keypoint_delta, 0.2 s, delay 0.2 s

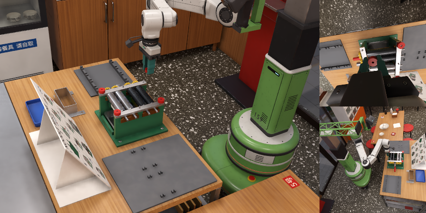R 10 902 1414, 0 100 0, 51 0 -86, 26. Base. Camera 1953, 4 61 79, 100 -6 0

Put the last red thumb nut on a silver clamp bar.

R482537538507500471495500529 B500500500
